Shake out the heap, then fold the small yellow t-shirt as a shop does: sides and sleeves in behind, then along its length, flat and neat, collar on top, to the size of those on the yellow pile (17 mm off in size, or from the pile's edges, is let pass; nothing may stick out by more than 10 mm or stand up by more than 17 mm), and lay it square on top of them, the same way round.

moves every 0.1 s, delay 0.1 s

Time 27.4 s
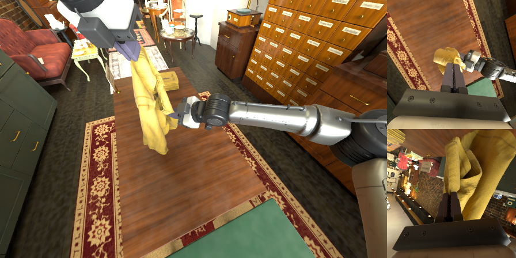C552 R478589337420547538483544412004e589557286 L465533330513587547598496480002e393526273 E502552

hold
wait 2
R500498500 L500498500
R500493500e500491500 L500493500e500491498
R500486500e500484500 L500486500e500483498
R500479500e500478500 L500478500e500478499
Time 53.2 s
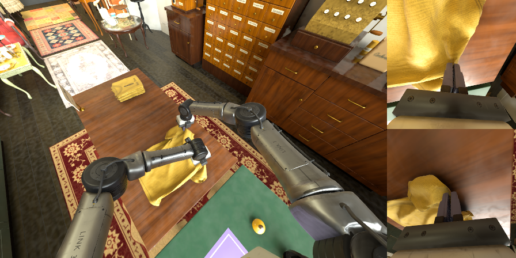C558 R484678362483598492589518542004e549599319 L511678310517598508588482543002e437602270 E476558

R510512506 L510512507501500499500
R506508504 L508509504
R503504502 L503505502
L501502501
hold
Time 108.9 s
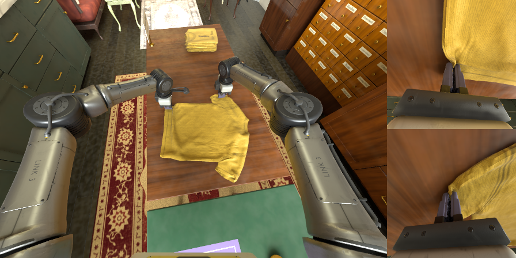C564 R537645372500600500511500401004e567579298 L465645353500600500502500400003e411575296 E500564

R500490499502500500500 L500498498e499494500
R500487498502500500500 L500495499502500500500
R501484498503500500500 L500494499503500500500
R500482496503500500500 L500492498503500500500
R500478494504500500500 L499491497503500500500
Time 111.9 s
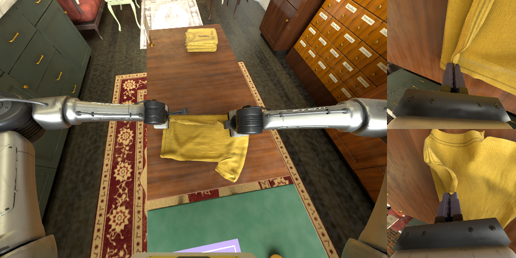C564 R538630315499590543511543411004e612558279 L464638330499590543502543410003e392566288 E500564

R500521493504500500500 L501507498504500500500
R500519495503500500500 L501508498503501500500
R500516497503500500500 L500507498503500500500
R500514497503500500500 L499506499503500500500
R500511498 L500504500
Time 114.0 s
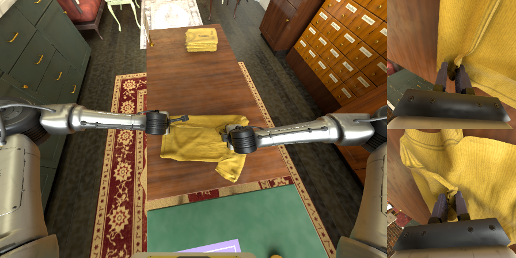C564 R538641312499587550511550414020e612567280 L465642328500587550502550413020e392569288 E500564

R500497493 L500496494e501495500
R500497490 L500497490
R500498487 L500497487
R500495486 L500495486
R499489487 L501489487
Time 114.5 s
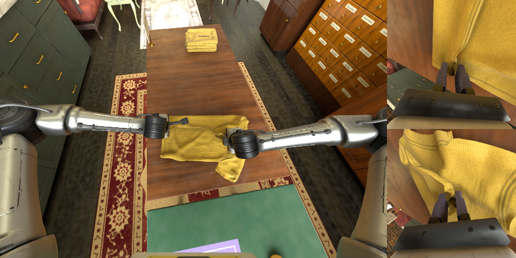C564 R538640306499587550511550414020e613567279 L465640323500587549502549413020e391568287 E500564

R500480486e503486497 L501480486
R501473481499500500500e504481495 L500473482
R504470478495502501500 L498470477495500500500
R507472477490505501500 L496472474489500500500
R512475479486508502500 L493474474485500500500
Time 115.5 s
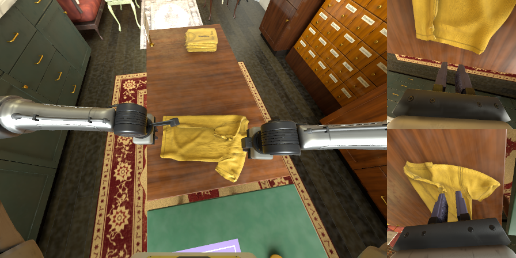C564 R552617288501599517493517402020e629552261 L456617299500599517501517401020e378553276 E500564

R535488492486508502500 L474488480485500500500e478496478
R528493495489506501500 L480493484489500500500e483501483
R518496498493503500500 L487496491493500500500e489500489
hold
R502500500 L498500500
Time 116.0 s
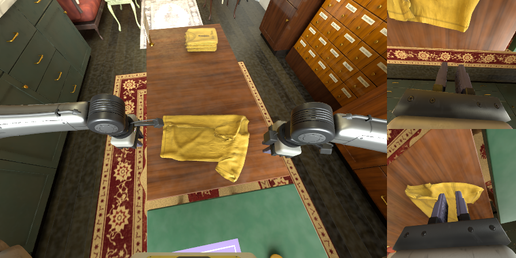C564 R564613285500600500484500401020e637554250 L447613293500600500501500400020e370552268 E500564

hold
hold
hold
R500499500 L500499500
R500496500e500494500 L500496500e500496500
R500489500e500487500 L500489500e500489500
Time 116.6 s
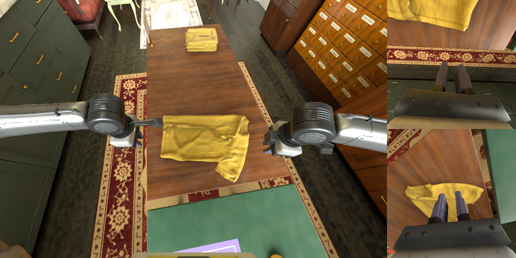C564 R564613285500600501484501401020e637553249 L447613293500600500501500400020e370551268 E500564

R500482501e500480500 L500482500e500482500
R500476501e500477500 L500476500e500477499
R500472500e500476499 L500472500e500475499
R500473500e500476499 L500473500e500476499
R500478500e500479500 L500478500e500479500
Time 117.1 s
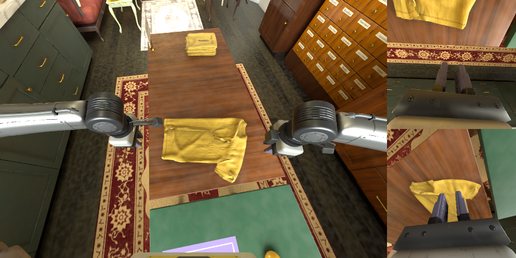C564 R564611285500600501484501401020e637551249 L447611292500600500501500400020e370550268 E500564

R500479500e500479500 L500479500e500479500
R500479500e500479500 L500479500e500479500
R500480500e500479500 L500480500e500480500
R500481500e500480500 L500481500e500480500
R500481500e500481500 L500481500e500481500
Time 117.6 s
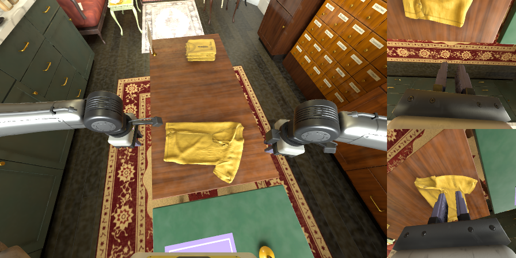C564 R564611285500600501484501401020e637551249 L447611292500600500501500400020e370550268 E500564

R500482500e500482500 L500482500e500481500
R500484500e500482501 L500484500e500482501
R500489500e500484502 L500488500e500484501
hold
R500499500
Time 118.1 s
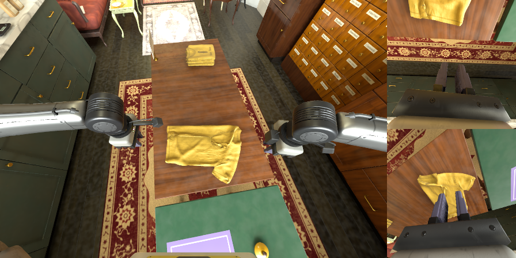C564 R564613285500600501484501401020e636553250 L447613293500600500501500400020e370552268 E500564

L500501500
hold
hold
R497507498500501500524 L503507499500500500520
R493517494 L506517498
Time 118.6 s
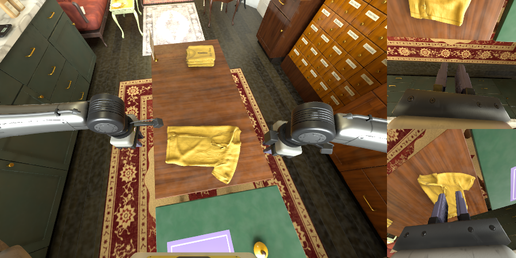C564 R564613285500600501484501401020e636553250 L447613293500600500501500400020e370552269 E500564

R488530489499501500500 L511530497500501500500
R484539486499501500500 L515538497500502500500
R481543484500502500500 L518542496
R479542483e484516526 L519542495500501499500e518521520
R478541483500501500500e481518527 L520541494500502499500e520521521
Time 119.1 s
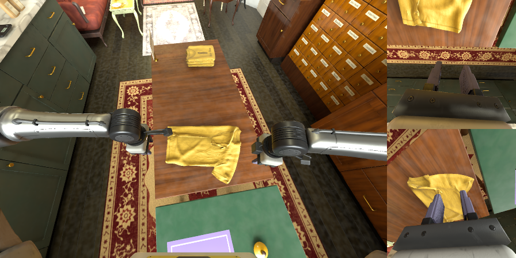C564 R556631279500600500482500402044e631561260 L454631291500600500499500400040e378562278 E500564

R478540483500501500500e479522528 L521540493e524523520
R477539481e477527528 L523539493
R475538480500501501500 L523539492
R473538480 L525537491
R473535480 L525535491
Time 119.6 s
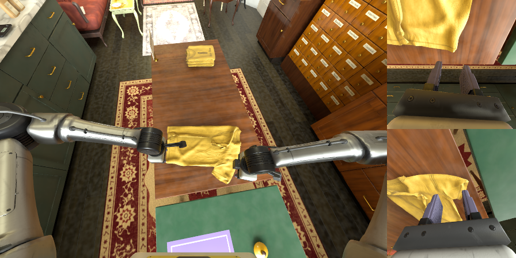C564 R544651270500600500480500402044e618575275 L465651287500600500498500400040e391575287 E500564

R478528483 L521528492
R485519488 L515519494
R492509494 L508509497
hold
hold
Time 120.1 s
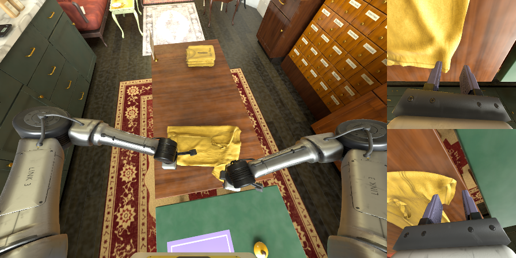C564 R536662263500600500480500402044e610585280 L473662284500600500498500400040e398583290 E500564

hold
R500503500 L500502500
R500507500 L500506500
R500512500 L499511500
R500515500 L499515499
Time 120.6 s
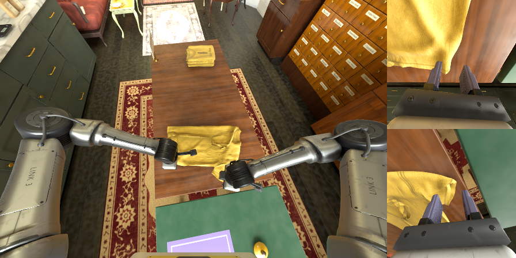C564 R536663263499600500480500402044e610587280 L473663284500600500498500400040e399584290 E500564

R499517501e495507502 L499517499
R499518500e494508502 L499518500
R500518501500500499500e495510501 L498517500500501500500
R499516500 L499516500
R499513500 L499513499
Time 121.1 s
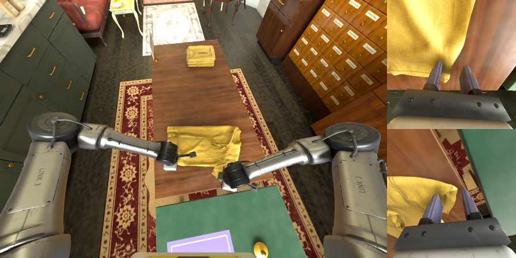C564 R535672264500600500480500402044e607592280 L472672284500600500497500400040e399590289 E500564

R500509500 L500509500
L500505500
R501502500
hold
hold
R501502502499500500460 L500503501499500500461
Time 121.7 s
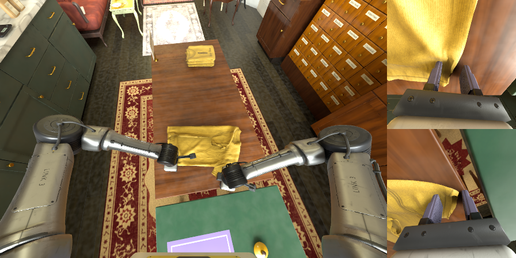C564 R535675264500600500480500402043e607593280 L472675284500600501497501400039e400591289 E500564

R501502504499500500460 L500503503e503497502
R502502505500500500460 L500503504e502497502
R502502505 L499503505
R502501504499500500490 L499503504
R501501502499500500490 L499503501
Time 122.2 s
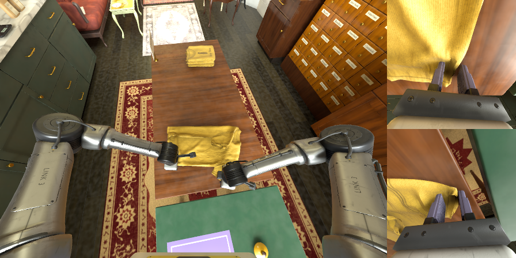C564 R536675266500600501480501402022e608592280 L472674286500600500497500400021e400590289 E500564

R500502500499500500492
R500502499499500500495
hold
hold
hold
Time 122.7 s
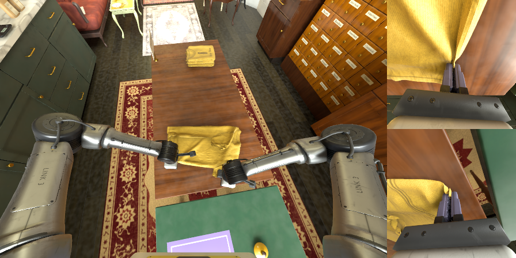C564 R536675267500600500480500402004e608592280 L472674287500600500497500400003e400589290 E500564

R501498499 L499502498
R501495499499499499500 L499501498
R500490500498499499500 L499499498498500500500
R499486501497498500500 L499498499497500500500
R500482503497498500500 L499496501497500500500
R501480505497498500500 L499494502497499500500
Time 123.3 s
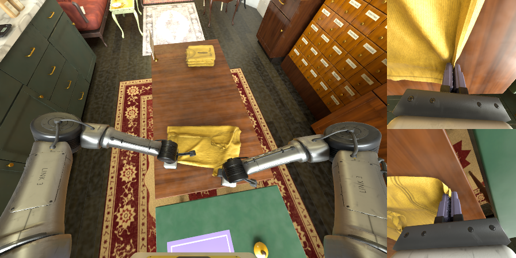C564 R536670267500600497482497402004e608587281 L472674287500600497497497400003e400588290 E500564

R500478507496498500500 L499493503496500500500
R500476509495497500500e501476503 L499492503495500500500
R500475513495497500500 L499491504495500500500
R500475517495497501500 L499491505495500500500
R500477519495497501500 L499493506495500500500
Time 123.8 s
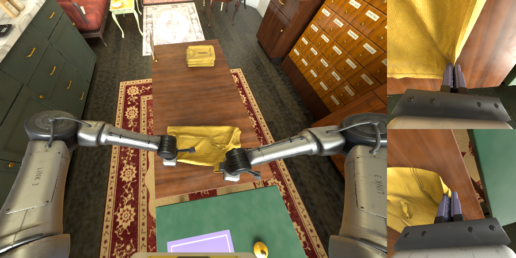C564 R536659272501599490487490401004e610576281 L471670288500599490497490401003e399586290 E500564

R500479520495497500500 L499493507495500500500
R500482523495497500500 L499494507495500500500
R500484525495496500500 L499494508495500500500
R500486526495496501500 L499495509495500500500
R499489527495497501500 L499496509495500500500
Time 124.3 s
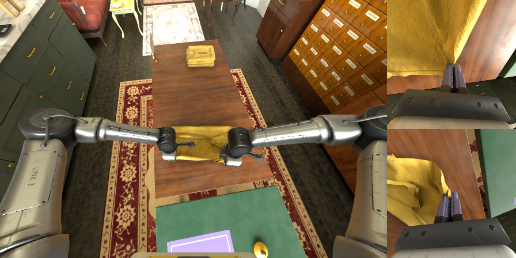C564 R536649283501598481493481402004e610569282 L471667292500598481497481402003e399584290 E500564

R499492528496497501500e494494504 L500498509495500500500
R499495529496497500500e491497506 L500498509495500500500
R500498529495497500500e489500507 L500499510495500500500
R499501529495497501500e487503508 L500500510496500500500
R499504529495497501500 L499502509496500500500
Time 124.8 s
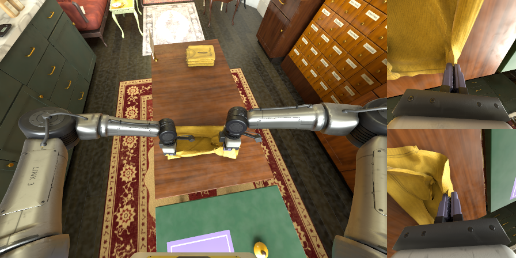C564 R536645298501596472498472404004e605568285 L471665297500596472497472404003e400584291 E500564

R499506528496497501500 L500502509495500500500
R500509527496497501500 L500502508495500500500
R500511527495497501500 L500503508495500500500
R500514525495497501500 L499505508495500500500
R499517523495497501500 L499506508495500500500
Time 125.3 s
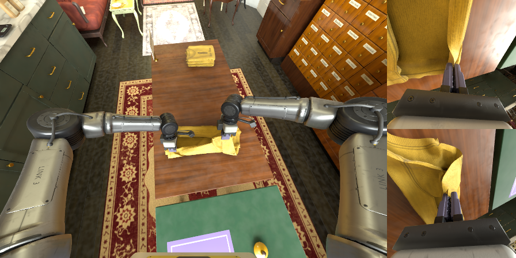C564 R536650312500593464504464407004e597574289 L471667301500593464497464407003e403587291 E500564

R499520521496496501500 L500506507495500500500
R500522519496496501500e480516507 L500506506495500500500
R500523515496497501500e479516507 L500507504495500500500
R500523512495498501500 L500507504496500500500
R500522508496498501500 L500507503496500500500
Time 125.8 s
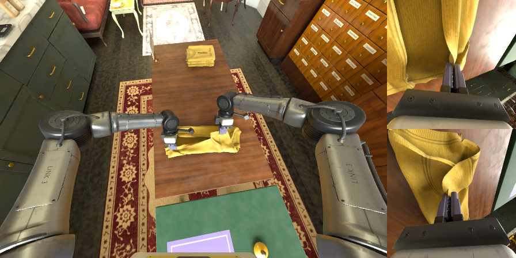C564 R536660322501590456510456411004e587583292 L471670304500590456497456410003e406591292 E500564

R500520506497498501500 L500507502496500500500
R500517504497498501500 L500506501497500500500
R500515502497498501500 L500504501498500500500
R499511501 L500503500498500500500
R500508501499499500500 L500503500498500500500
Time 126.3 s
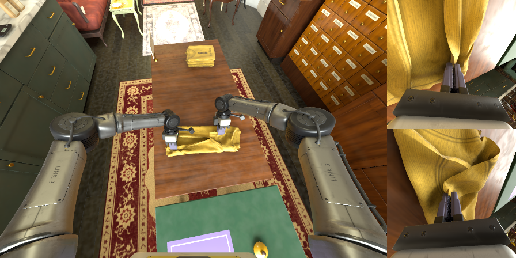C564 R536670324501587451514451414004e582591293 L471673305500587451497451413003e409593292 E500564

R500504501
R500502500
hold
hold
R500500499 L500500501
R500500498 L500500503
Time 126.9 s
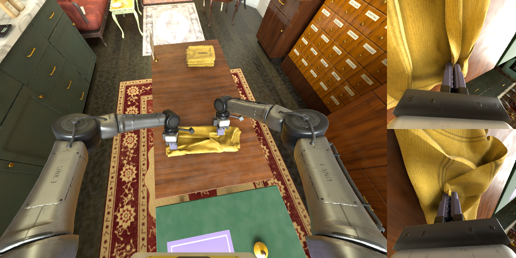C564 R536671325501587450515451414004e581592293 L471673305500587450497450413003e409594292 E500564

R500500496 L500500504
R501500496 L500500505
R500500495 L500500506e502497501
R500500496 L500500506e502497501
R500500496 L499499506e503498502
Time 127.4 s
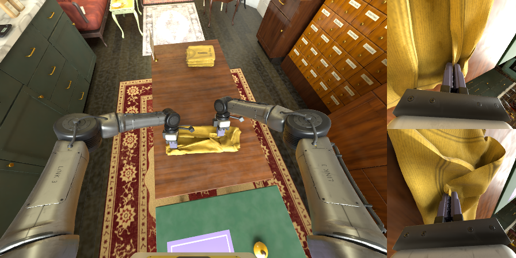C564 R535671323501587450515451414004e583591292 L471673308501587450497450413003e410593293 E500564

L499499504
R500500498 L500500502
hold
hold
hold
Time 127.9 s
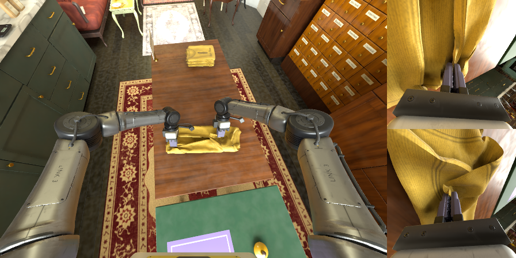C564 R536671322501587450515451414004e583591292 L471673309500587450497450413003e411593293 E500564

R500499504499500501516 L500498500500500500517
R500498507 L500496500
R500497508500500500500 L500494501
R500497506 L500494501
R500496504 L500495501
R500496503 L500496502
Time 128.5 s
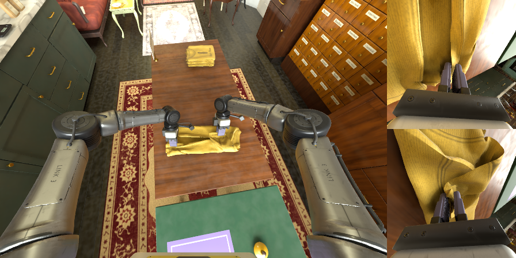C564 R536670325501587450515450414020e582591293 L471670309500587450497450413017e410592293 E500564

R500497505e495496502 L500496505
R500497508 L500496508
R499497512 L500496511
R499497514 L500496511
R500495511 L500494509
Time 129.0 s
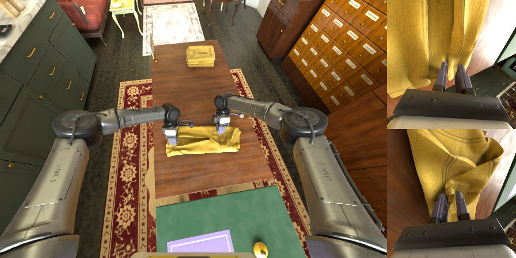C564 R535669329501587450515450414020e578591294 L471669313500587450497450413020e412591293 E500564

R500492508 L500491506
R500487509 L500485506
R500483511 L500481507
R500481513 L499479508500499500500
R499482514501498501500 L499480507501498500500
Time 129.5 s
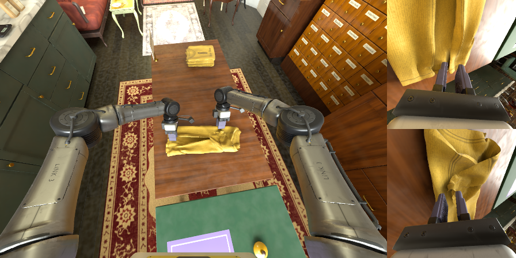C564 R536663334501587450515450414020e575588295 L471662317500587450497450413020e411588294 E500564

R498484515503495501500 L499484504503493502500e494487501
R498487515505493502500 L499487501504488504500e490485499
R498489515506492502500 L498489500505485504500e489486499
R499490515507491502500 L497490500506484504500
R498490515507491503500e494488504 L496491499506484504500
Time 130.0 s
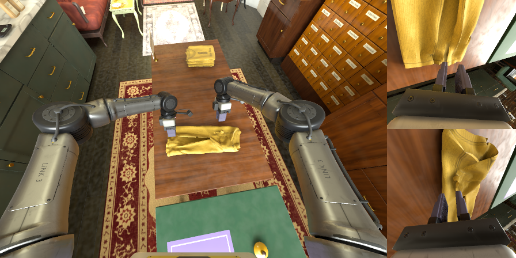C564 R535655342503590456525457413020e572584296 L470654318505590456515456411020e406580294 E500564

R497491515506491503500e493489502 L494491499506484504500
R497492514506491502500e495494501 L493492499506485504500
R497492514507491502500e498497501 L492493498506485504500
R498492513507491503500e500495501 L491493496505484504500
R498493513506491503500e498493500 L489493495505484504500
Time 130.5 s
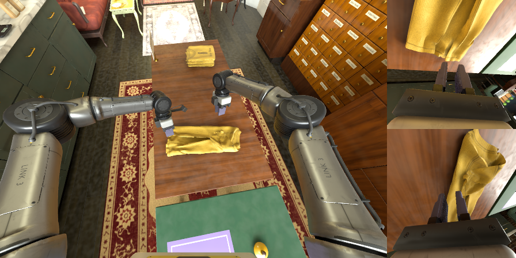C564 R533650349505595468541469414020e570580297 L467650317509594468542468415020e398574291 E500564

R497494513506491503500 L487494495506484505500
R496494512507491502500 L487495494506485505500
R496494511507492502500 L486495492506485504500
R496495510507492502500 L485496490506485504500
R495496509506491503500 L484496489505484504500
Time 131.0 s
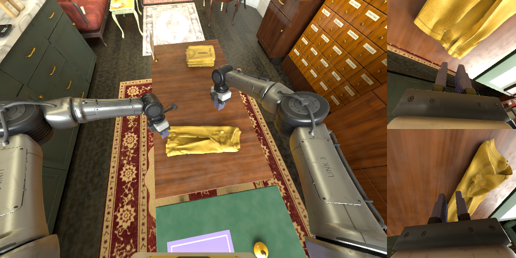C564 R532647355505598480555480419020e570578298 L460647314508598481566480428020e389569286 E500564

R495496508506491503500 L483497487505484504500
R496497508506491503500 L482497486506485504500
R496497507507491502500 L481497484506485504500
R495498505506492502500 L481498484505486504500e484491487
R495498503506493502500 L482499484504487504500
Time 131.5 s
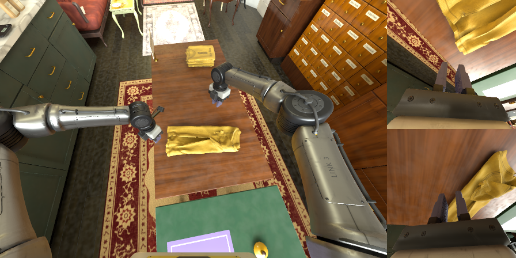C564 R530646359503600492568492427020e571576297 L451645307505600493585492447020e380565279 E500564

R496499503505494502500 L484499485504489504500
R496499502504495502500 L486500486503490503500
R497500501502496502500 L490500489502493502500
R498500501502497501500 L492500492502495501500
hold
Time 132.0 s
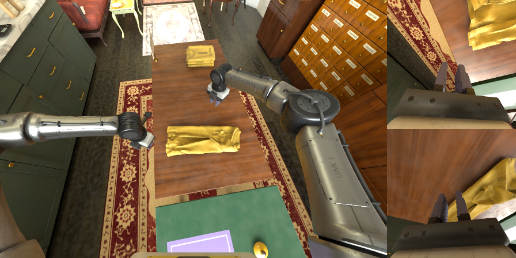C564 R528645360500600499575499433020e573576297 L444645300501600499593499462020e374564274 E500564

R500500500
hold
hold
R504500493500502500503
R508500485500505500500
R515501475500508500500e531490493
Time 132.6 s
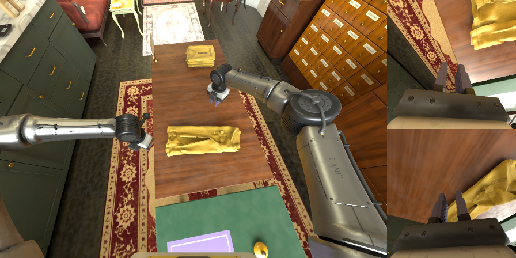C564 R528645359500600500574500433020e577575296 L443645300500600500593500463020e374564274 E500564

R518502468500511500500e535487491
R521502462500514500500
R522503459500516500500
R522505458499516500500
R521506460499516500500
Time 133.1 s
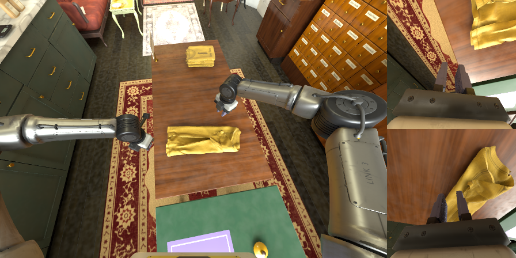C564 R538647341500600500557500418023e597570289 L443646300500600500593500463020e374564274 E500564

R519507462500517500500e530495484 Le500499500
R517508463500517500500e527495484
R515509465499516500500e524498485
R514510467499516500500e521502486
R512511469500517500500
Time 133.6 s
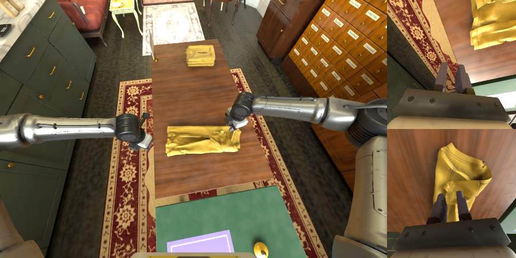C564 R547650322500600500531500405023e610568281 L443645300500600500593500463020e374563274 E500564

R510513470500517500500
R508513472500516500500
R506515474499515500500
R505519477499510500500
R503523482
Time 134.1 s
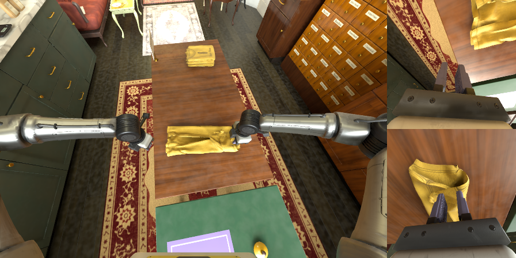C564 R551657307500600500503500400023e617573276 L443645300500600500593500463020e374564274 E500564

R502522488
R501517492e498507501
R501509496
R500503499 L500500500
hold
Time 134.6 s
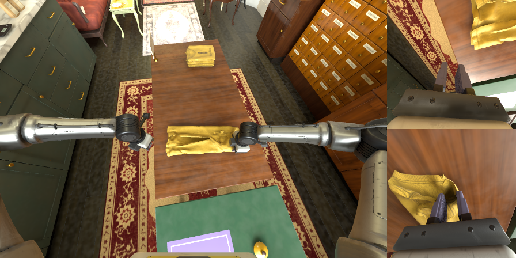C564 R552665302500600500502500400023e617577276 L443645300500600500593500463020e374564274 E500564

R500500500
hold
R500501500
R500505500
R500509500
R500513500501500500497
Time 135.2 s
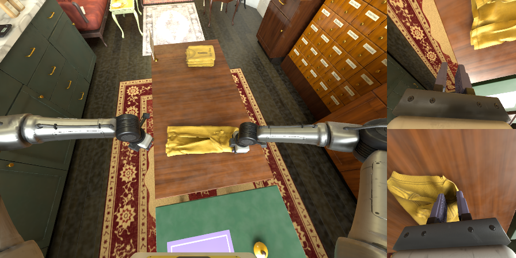C564 R552667302500600500502500400023e616578276 L443645300500600500593500463020e374564274 E500564

R500514500501500500496
R500515500500500500509
R500513500
R500512500
R500508500
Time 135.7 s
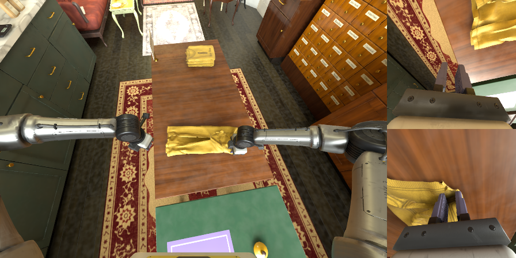C564 R552674302500600500502500400019e615582277 L443645300500600500593500463020e374564274 E500564

R500505500
hold
R500503499500500500500
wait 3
R500493499
R499483498
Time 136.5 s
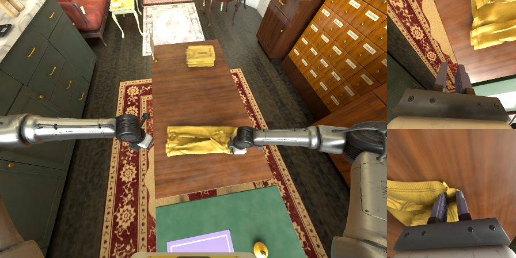C564 R552674302500600500502500400022e615582277 L443645300500600500593500463020e374564274 E500564

R496477499
R493478499e500486502
R484483499e491491508
R476489499e484494513
R471494500e480500515
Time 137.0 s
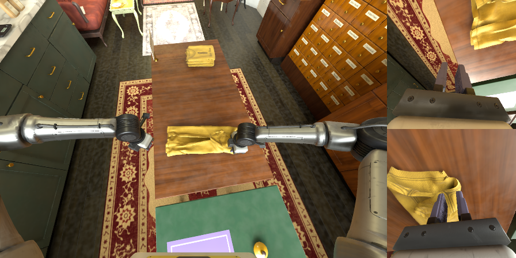C564 R547665302500600500502500400022e613577279 L443645300500600500593500463020e374564274 E500564

R472497500
R482499500
hold
hold
hold
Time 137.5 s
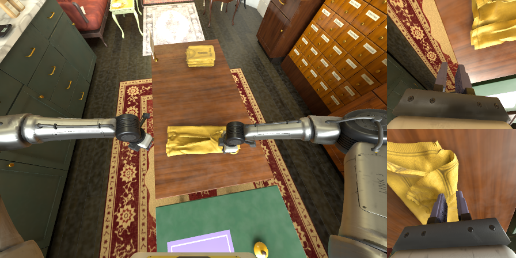C564 R538663302500600500502500400022e607577283 L443645300500600500593500463020e374564274 E500564

R502499500498502501523
R504497501497505502500
R508494503495507503500
R510493504493509504500
R512492505491511505500
